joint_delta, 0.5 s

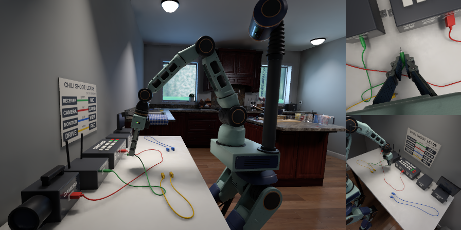R joints -6 23 -8 113 5 31 -2, 530 -8 92, 23 -1 -97, -5 -100 0, 11. Torso joints 317. Base. Camera 446 819 352, -13 -99 -10, -99 13 2

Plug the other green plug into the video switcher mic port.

R509500499503503498494494 B500500500
